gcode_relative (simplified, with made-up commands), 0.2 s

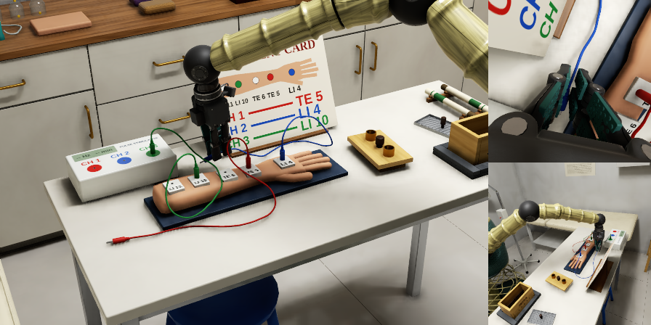R 843 -575 62, -9 -9 -99, -65 76 -1, 10. Camera 612 880 885, 10 -86 -51, -99 -10 -3

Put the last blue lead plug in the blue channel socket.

G91 G1 X4.1 Y-2.9 Z43.9 A-6.5 B7.4 C7.1 S0.0
